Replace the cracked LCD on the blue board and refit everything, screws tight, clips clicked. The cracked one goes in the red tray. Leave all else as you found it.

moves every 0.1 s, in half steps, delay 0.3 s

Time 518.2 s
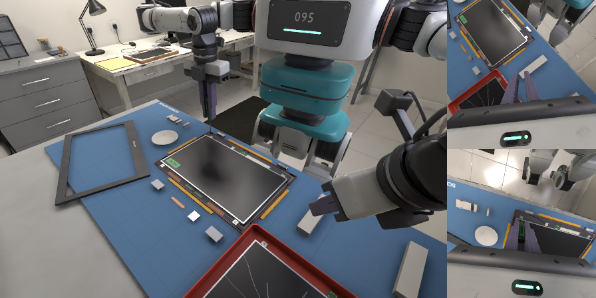C537 R486590408500600500568500427013e438528466 L539585315486587548596500527016e613534320

R500508498500606500500e501494496
R500508498500606500500
R500508498500598500500
R500508500500562500500
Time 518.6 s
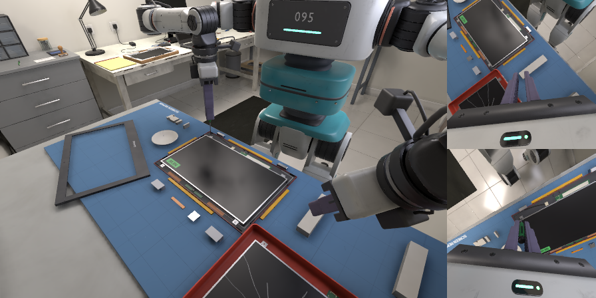C537 R486590408500600500496500400013e438528466 L539585315486587548596500527016e613534320

hold
R500508500500504500500
hold
hold
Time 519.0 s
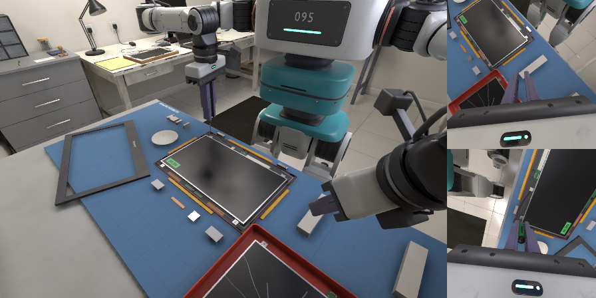C537 R486590408500600500443500418013e438528466 L539585315486587548596500527016e613534320

R500500500
R500492500500492500500
R500492500500454500500
R500496500500412500500
R500498500500394500500
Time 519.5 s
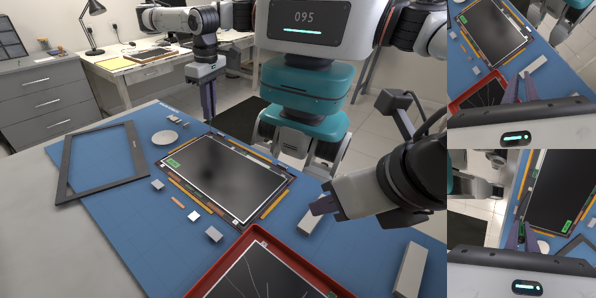C537 R486590408500600500443500418013e438528466 L539585315486587548596500527016e613534320

R500500502500390500500e499496504
R500500502500390500500
R498500500500390500500
R498500500500390500500
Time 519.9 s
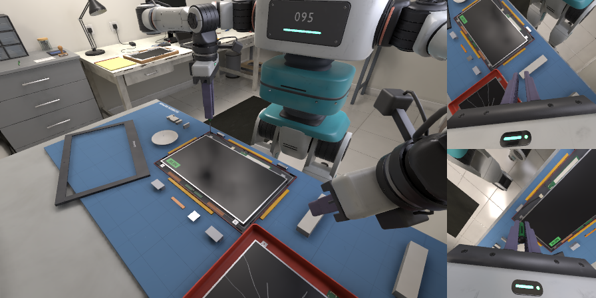C537 R486589408500600500504500400013e438528466 L539585315486587548596500527016e613534320

R498500502500390500500
R500500500500388500500
R500500500500388500500e500496500
R498500500500390500500
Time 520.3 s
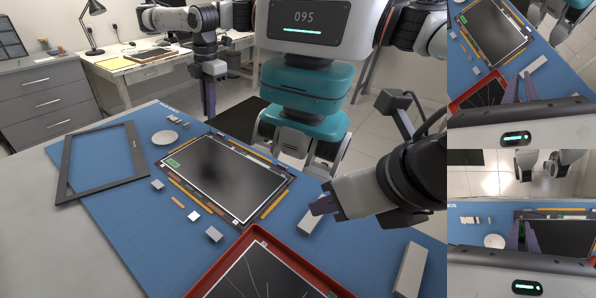C537 R486589408500600500577500436013e438529466 L539585315486587548596500527016e613534320

R498500500500390500500
R500500500502388500500
R500500498500388500500
R500500498500390500500e500500500
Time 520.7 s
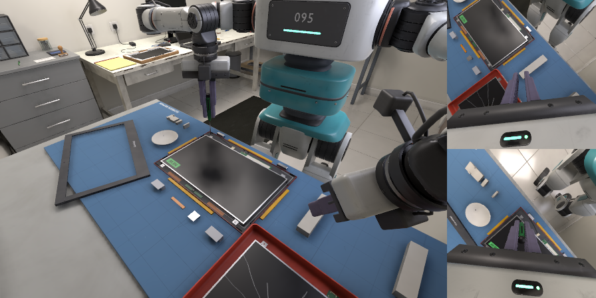C537 R485589408500600500599500514013e438529466 L539585315486587548596500527016e613535320

R498500500500390500500
R500500500500388500500
R500500500502388500500
R500500498502388500500e499496496
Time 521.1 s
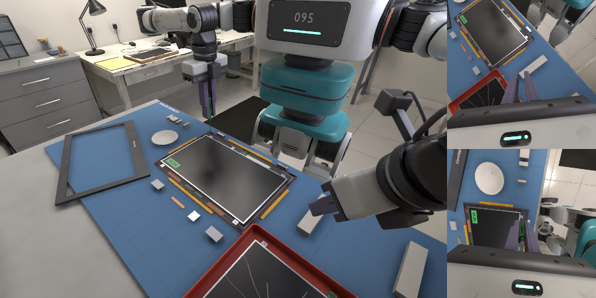C537 R485589408500600500556500583013e438529466 L539585315486587548596500527016e613534320

R500500498500390500500
R500500498500390500500
R502500500500388500500
R502500500500388500500
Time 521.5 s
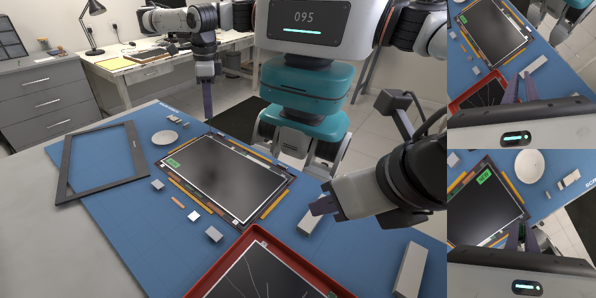C537 R485589408500600500476500597013e438529466 L539585315486587548596500527016e613534320

R500500500500390500500e500500500
R500500500500390500500
R502500500500390500500
R502500500500388500500
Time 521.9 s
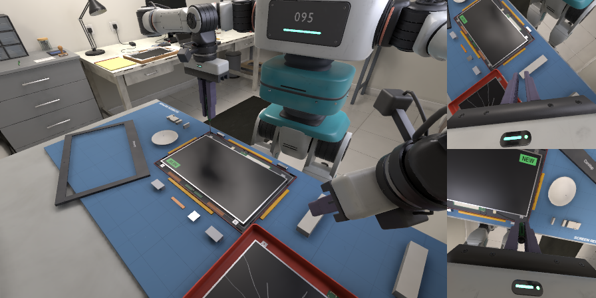C537 R485589408500600500412500547013e438530466 L539585315486587548596500527016e613534320

R500500500500396500500e500498500
R500500500500436500500
R500500500500478502500
R500500500500496500500
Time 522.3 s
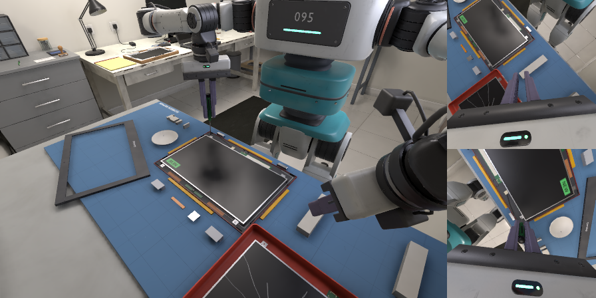C537 R486589408500600500406500466013e438531466 L539585315486587548596500527016e613534320

hold
R500500502500500500500
hold
R500502500
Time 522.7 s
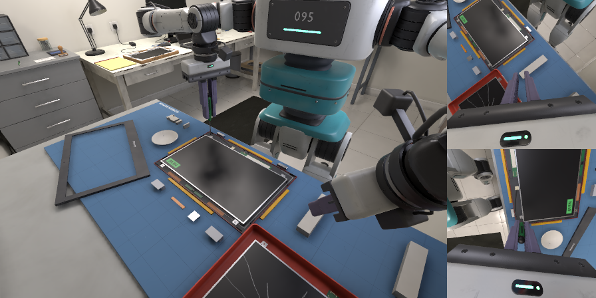C537 R486589408500600500414500449013e438530466 L539585314486587548596500527016e613534320

R500508500
R500514500500508500500
R500510500500546500500
R500506500500588500500
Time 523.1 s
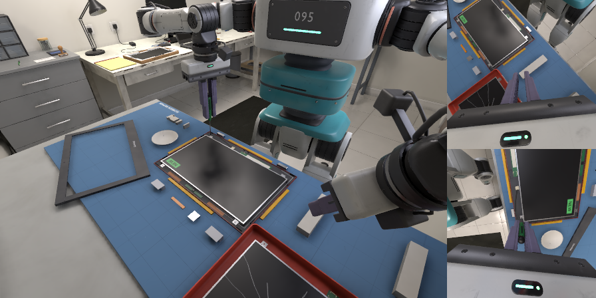C537 R486590408500600500414500449013e438531466 L539585315486587548596500527016e613534320

R498506500500608500500
R498506500500612500500e499498504
R498506500500612500500
R498506500500612500500
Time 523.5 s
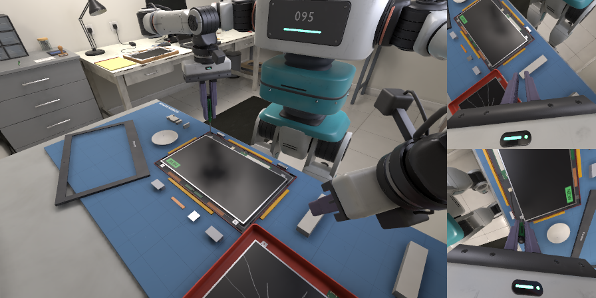C537 R486590408499600500400500490013e439531465 L539585315486587548596500527016e613534320

R498506500500612500500
R498506500500612500500e499498504
R498506502500612500500
R498506502500614500500
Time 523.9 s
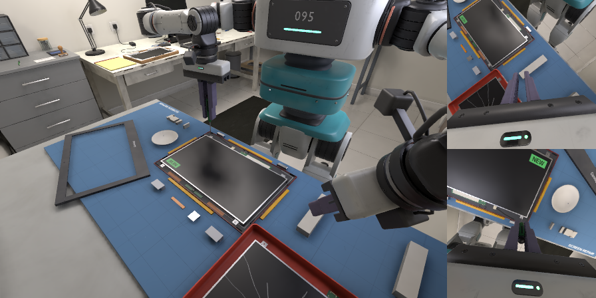C537 R486590408500600500426500567013e439531466 L539585315486587548596500527016e613534320

R498506502500612502500
R500506502500612502500
R500506502500612500500e500498502
R498506502500612500500
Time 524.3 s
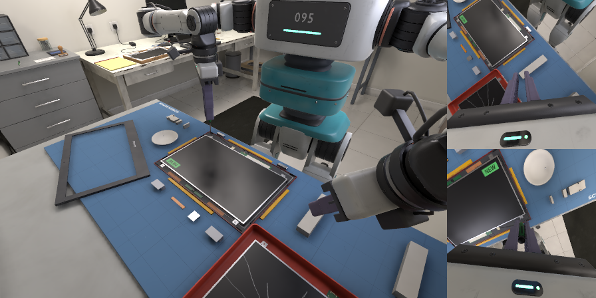C537 R485590408500600500501500600013e438531466 L539585315486587548596500527016e613535320

R500506502500612500500
R500506502500614500500
R500506502500612500500
R500506502502612500500e500494498
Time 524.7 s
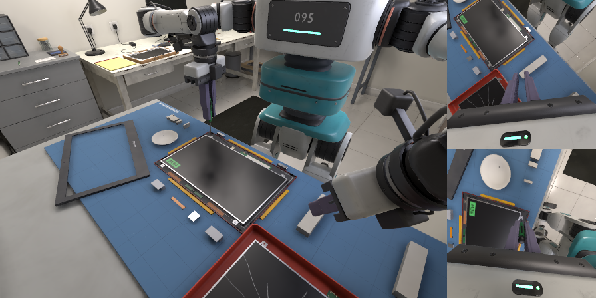C537 R485590408500600500574500567013e438531466 L539585315486587548596500527016e613535320

R500506502502612500500
R500506502502612500500
R500506502500612500500
R502506500500614500500
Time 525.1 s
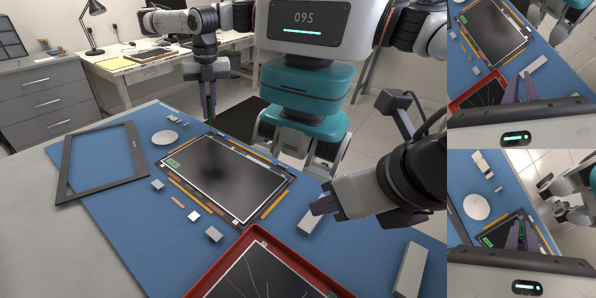C537 R486590408500600500599500490013e438530466 L539585315486587548596500527016e613534320

R502506500502614500500
R500506500502612500500
R500506500500612500500e498496502
R500506500500612500500
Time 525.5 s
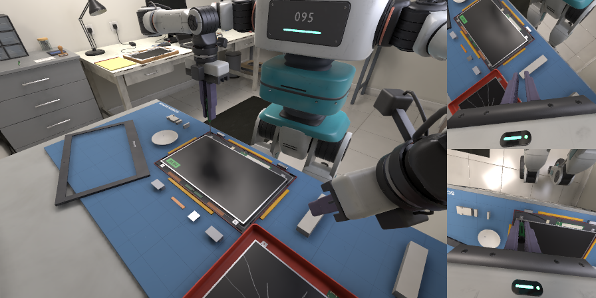C537 R486590408499600500558500419013e438530466 L539585315486587548596500527016e613534320

R500506500500612500500
R500504500500604500500
R500498500500566500500
R500492500500518498500
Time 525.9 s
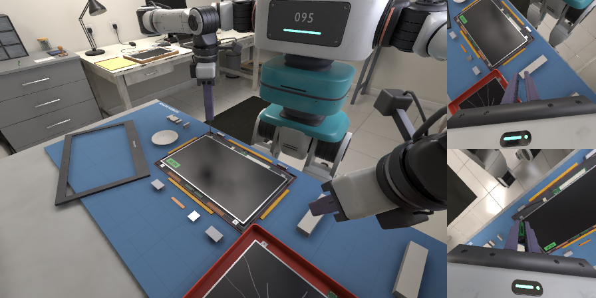C537 R486590408499600500479500402013e438530466 L539585315486587548596500527016e613535320

R500492500500458500500
R500496500500412500500
R500500500500394500500e502496498
R500500500500390500500
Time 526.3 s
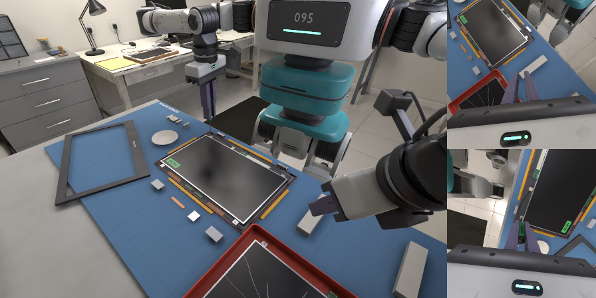C537 R486589408500600500448500414013e438530466 L539585315486587548596500527016e613535320

R500500502500390500500
R500500502500390500500
R498498500500388500500
R498500500500388500500e500496502
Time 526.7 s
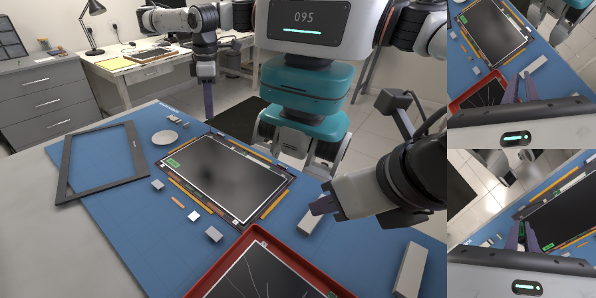C537 R486589408500600500525500403013e438530466 L539585315486587548596500527016e613534320

R500500500500390500500
R500500500500390500500
R498500500500388500500
R498500500500388500500
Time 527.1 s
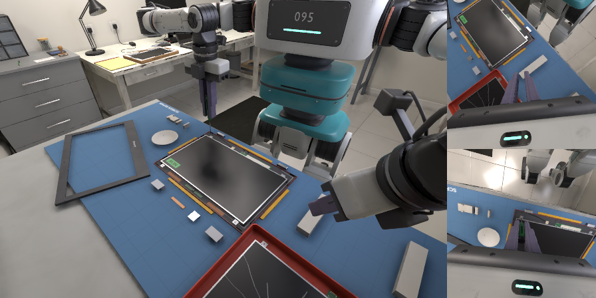C537 R486589408500600500589501454013e438530466 L539585315486587548596500527016e613534320

R498500500502390500500
R500500500502390500500e498496500
R500500500500390498500
R500500500500388500500
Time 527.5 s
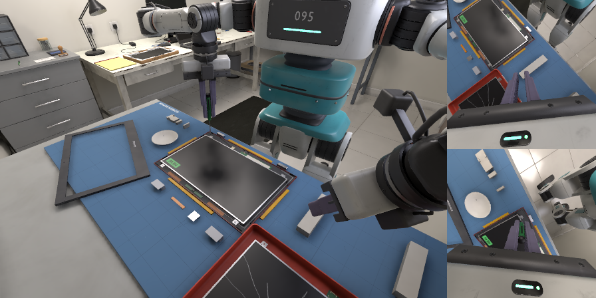C537 R485589408500600500594500535013e438531466 L539585315486587548596500527016e613534320

R500500498500388500500
R500500498500390500500
R500500498500390500500
R500500500500388500500e500494500
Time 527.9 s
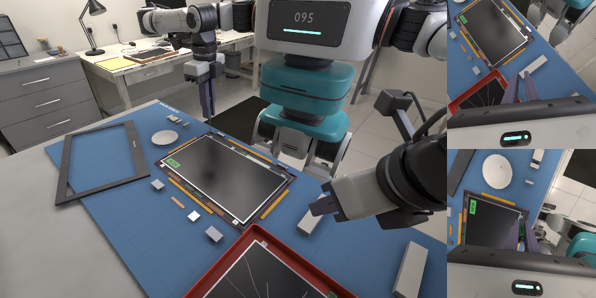C537 R485589408500600500537500593013e438531466 L539585315486587548596500527016e613534320

R500500500500388500500
R500500500500390500500
R500500500502390500500
R502500498500388500500
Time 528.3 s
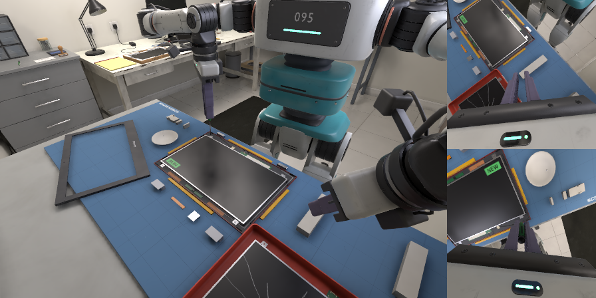C537 R485589408500600500456500590013e438531466 L539585315486587548596500527016e613534320

R502500498500388500500
R502500500500388502500e498496498
R500500502500390500500
R502500502500398500500
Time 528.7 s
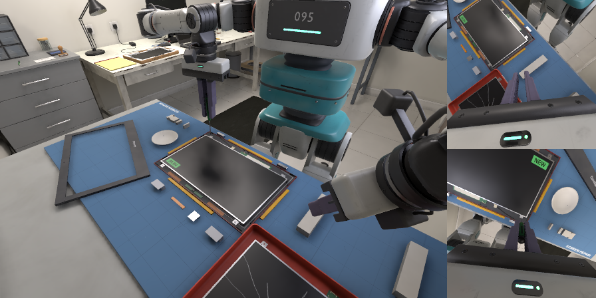C537 R486589408500600500404500527013e439532465 L539585315486587548596500527016e613534320

R500500500500436500500
R500500500500476500500
hold
R500500500
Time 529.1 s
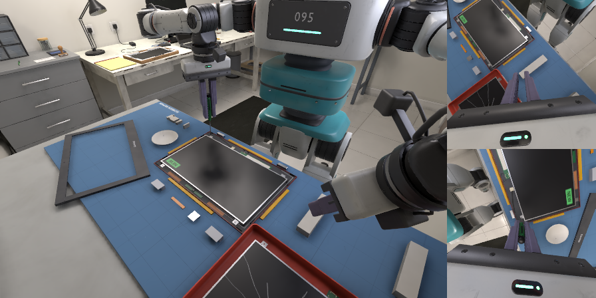C537 R486589408500600500413500450013e439532465 L539585315486587548596500527016e613534320

hold
R500508498
R500514498500508500500
R500510500500546500500
R500506500500588500500
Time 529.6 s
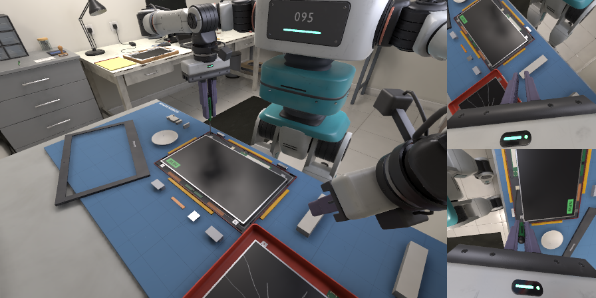C537 R486589408500600500414500449013e439532465 L539585315486587548596500527016e613534320

R498506500500608500500
R498506500500612500500e500498502
R498506500500612500500
R498506500500612500500
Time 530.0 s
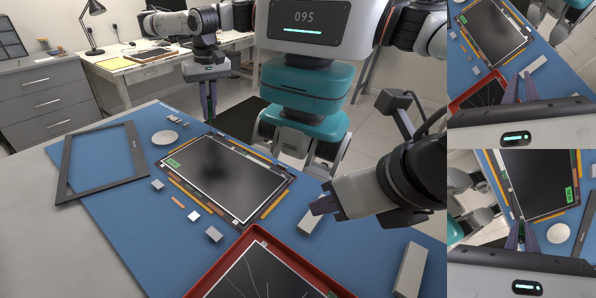C537 R486590408500600500400500490013e439533465 L539585315486587548596500527016e613534320

R498506500500612500500
R498506500498612500500
R500506502498612500500e501494504
R500506502500612500500
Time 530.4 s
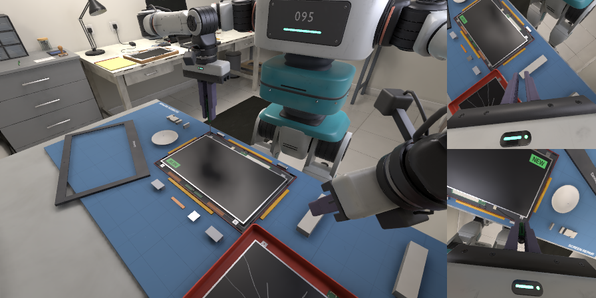C537 R485590408500600501426500567013e439533465 L539585315486587548596500527016e613534320

R500506500500612500500
R500506500500612500500
R500506502500612500500
R500506502498614500500
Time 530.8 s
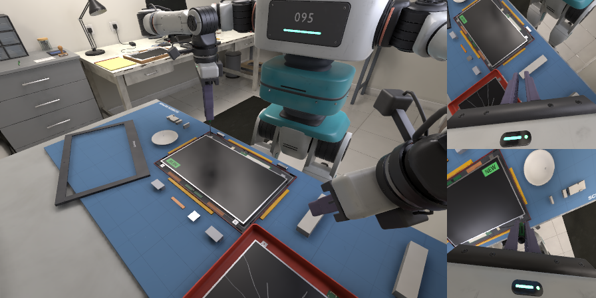C537 R485590408500600500500500600013e439532466 L539585315486587548596500527016e613535320

R500506502498614500500
R500506500500612500500e500496500
R500506500500612500500
R500506500500612500500
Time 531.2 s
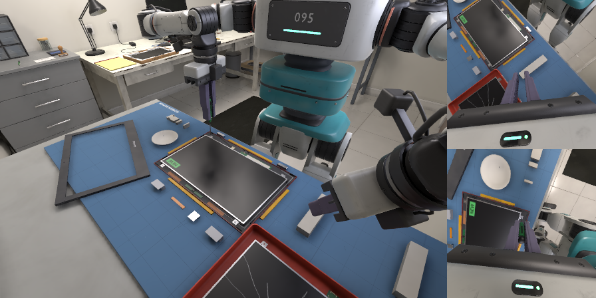C537 R485591408499600500574500567013e439533466 L539585315486587548596500527016e613535320

R500506500500612500500
R502506500500612500500
R502506500500612500500
R502506500500612500500e500500500
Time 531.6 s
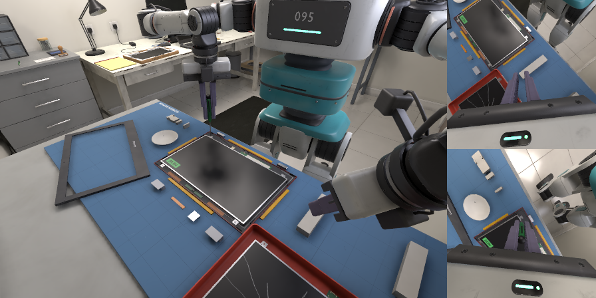C537 R486591408500600500599500490013e439532466 L539585315486587548596500527016e613534320

R500506500500612500500
R500506500500612500500
R500506498500614500500
R500506498500614500500e498498502
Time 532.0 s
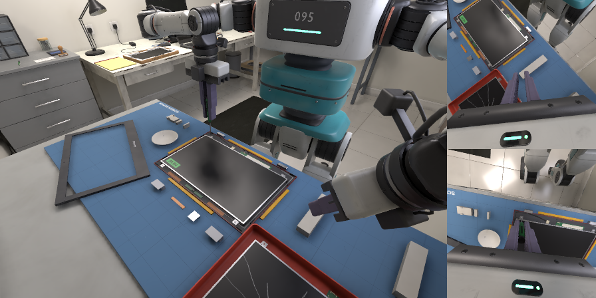C537 R486591408500600500559501419013e439532465 L539585315486587548596500527016e613534320

R500506498500612500500
R500504500500604500500
R500498500498566500500
R500492500498516500500
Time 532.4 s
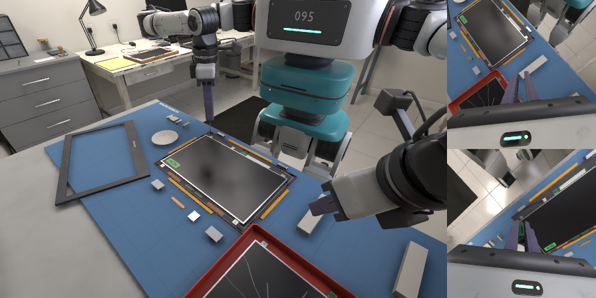C537 R486591408500600501479501402013e439532465 L539585315486587548596500527016e613534320

R500490500500458500500
R500494500502414500500
R500500500500394500500
R500500502500390500500e499496504
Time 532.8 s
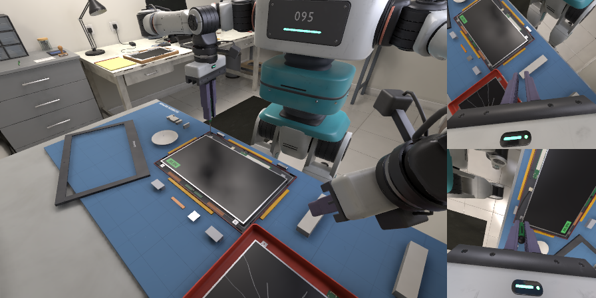C537 R486590408500600500449500414013e439532465 L539585315486587548596500527016e613534320

R500500502500390500500
R500500500500390500500
R500500500500388500500
R498500500500388500500
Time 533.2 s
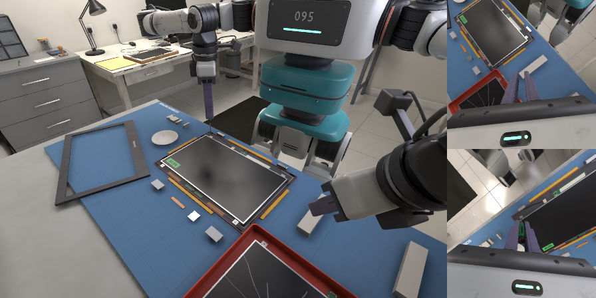C537 R486589408500600500525500403013e439531465 L539585315486587548596500527016e613534320

R498500500500390500500
R498500500500390500500e499496504
R498500500500388500500
R500500500500388500500
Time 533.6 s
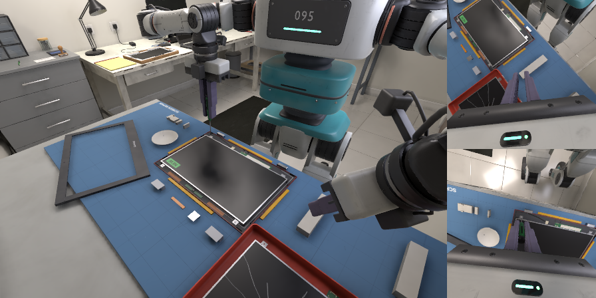C537 R486589408500600500589500454013e439532465 L539585315486587548596500527016e613534320

R500500500500390500500
R500500500500390500500
R498500500502388500500
R498500498502388500500e498496500
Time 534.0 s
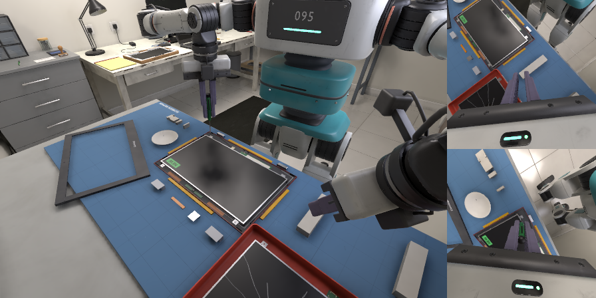C537 R486589408500600500594500535013e439532466 L539585315486587548596500527016e613534320

R500500498500390500500
R500500498500390500500
R500500500500388500500
R500500500500388500500
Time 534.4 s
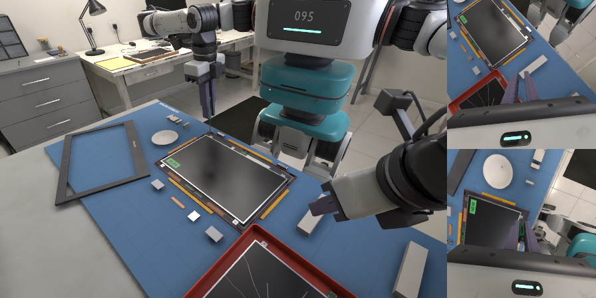C537 R485589408500600500537500593013e439532466 L539585315486587548596500527016e613534320

R500500500500390500500
R502500498502390500500e498496498
R502500498502388500500
R500500500500388500500
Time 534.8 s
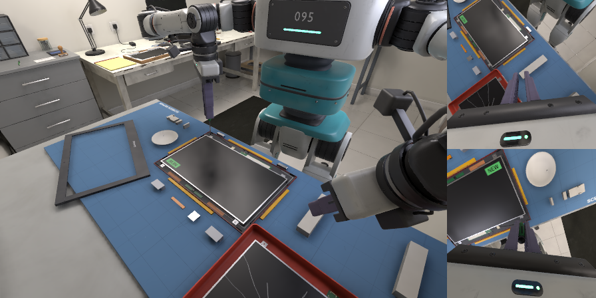C537 R485589408500600500455500590013e439533466 L539585315486587548596500527016e613534320

R500500500500390500500
R500500500500390500500
R502500500500388500500
R502500502500396500500
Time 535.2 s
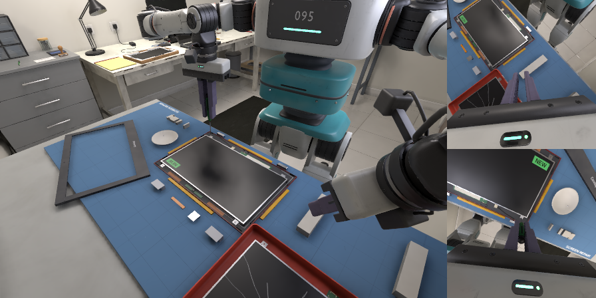C537 R485589408500600500404500527013e439533465 L539585314486587548596500527016e613534320

R500500500500436500500
R500500500500478500500
hold
hold
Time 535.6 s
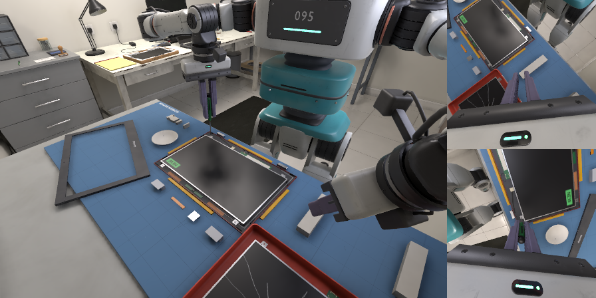C537 R486589408500600501412500452013e439534465 L539585315486587548596500527016e613534320

R500506500500500500500
R500514498500506500500
R500512498500546500500e500498500
R500506500498588500500
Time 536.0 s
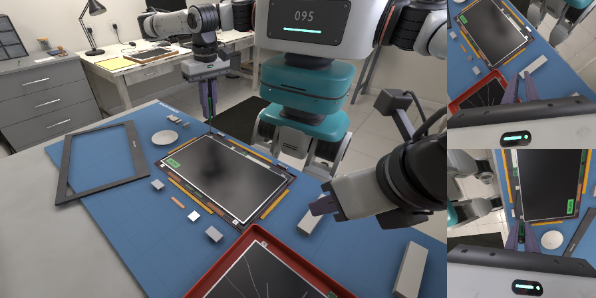C537 R486589408500600501414500449013e439534465 L539585315486587548596500527016e613534320

R498506500498608500500
R498506500500612500500
R498506500500612500500
R498506500500612500500
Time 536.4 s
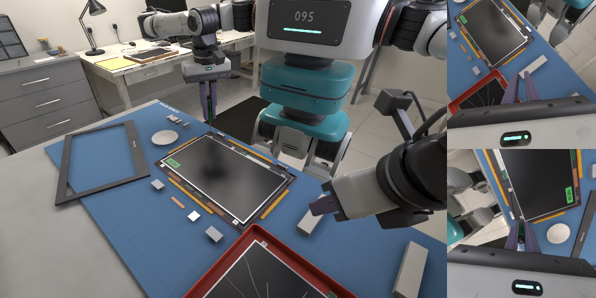C537 R486591408499600500401499490013e439534465 L539585315486587548596500527016e613534320

R498506500498612500500e499494506
R498506500498612500500
R498506500500614500500
R500506500500614500500
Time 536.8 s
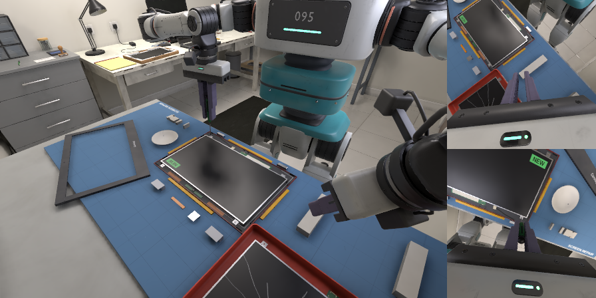C537 R485591408500600501425499567013e439534465 L539585315486587548596500527016e613534320

R500506500498612500500
R500506500498612500500
R500506500500612500500
R500506500500612500500e499498504
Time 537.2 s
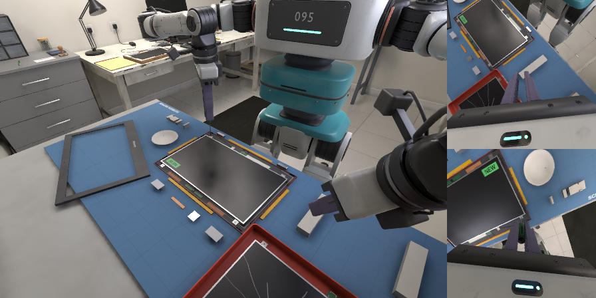C537 R485591408500600501500499600013e439534466 L539585315486587548596500527016e613534320

R500504500498612500500
R500504500498614500500
R500504500500614500500
R500504500500612500500
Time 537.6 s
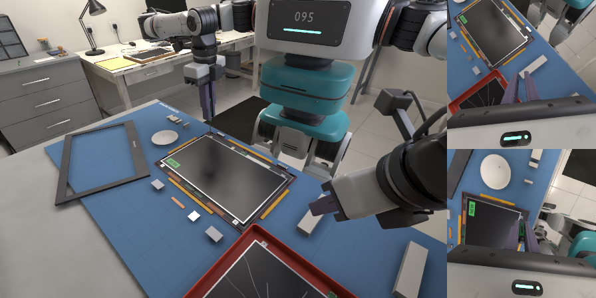C537 R485591408500600501574499567013e439534466 L539585315486587548596500527016e613534320

R502504500500612502500
R502504500500612502500e498498500
R500504500498612500500
R500504500498612500500
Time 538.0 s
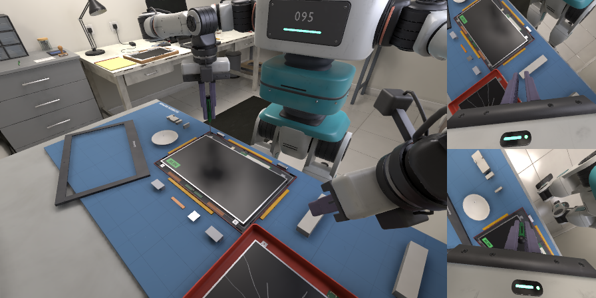C537 R486591408500600501600500490013e439534465 L539585315486587548596500527016e613534320

R500504498500614500500
R500504498500614500500e500498498
R500504498500612500500
R500504498500612500500
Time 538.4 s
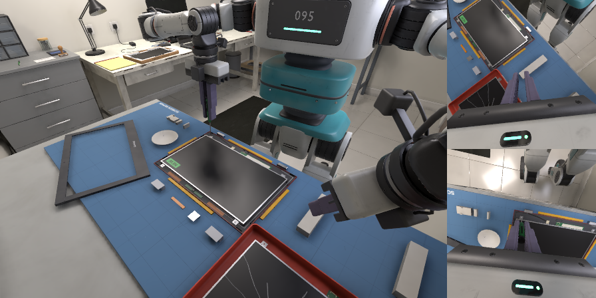C537 R486591408500600500559500420013e439534465 L539585315486587548596500527016e613534320

R500504498500612500500
R500504498500604500500
R500496500500566500500
R500490500498518500500
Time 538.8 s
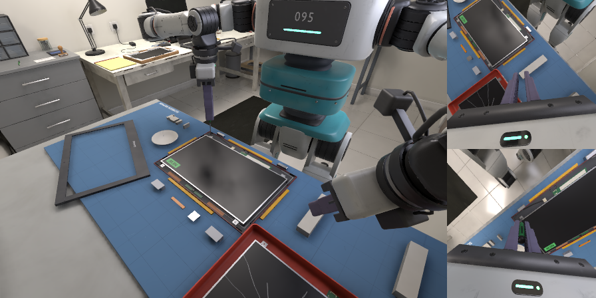C537 R486591408500600501480501402013e439534465 L539585315486587548596500527016e613534320

R500490500500460500500
R500496500500412500500e501492496
R500500500500392500500
R500500502500390500500
